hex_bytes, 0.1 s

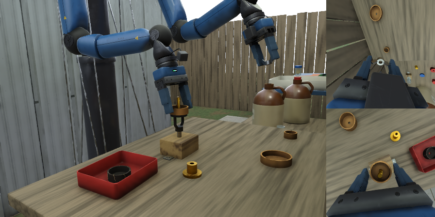R 41 159 781, 22 94 -25, -75 0 -66, 70. L 344 29 886, 25 93 -28, -40 36 84, 51. Base. Camera 303, -1 20 98, 100 4 0

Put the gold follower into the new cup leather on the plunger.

85080E75E800800800412800800800800800800910800800800
